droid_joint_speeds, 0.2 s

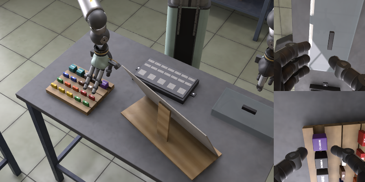R joints 89 56 -115 95 -63 -4 156, 514 -367 943, 3 0 -100, 88 -47 3, 37, tips 0 -29 145, 23 101 131, 0 26 146, -23 101 131. L joints 105 34 -123 82 -71 17 -70, 588 277 1056, -6 3 -100, 89 -45 -7, 29, tips 0 24 145, 23 -23 147, 0 -23 147, -23 -23 147. Torso joints 881. Base. Camera 1553 -99 2075, -65 -8 -76, -11 99 -1

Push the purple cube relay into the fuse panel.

[-0.05, -0.02, -0.02, -0.06, 0.06, 0.00, -0.04, 0.70, 0.000, 0.000, 0.000, 0.000, 0.000, 0.000, 0.000, 0.000, 0.000, 0.000, 0.000, 0.000, 0.01, 0.00, 0.00, 0.01, -0.01, 0.00, 0.00, 0.76, 0.000, 0.000, 0.000, 0.000, 0.000, 0.000, 0.000, 0.000, 0.000, 0.000, 0.000, 0.000, -0.005, 0.000, 0.000, 0.00]
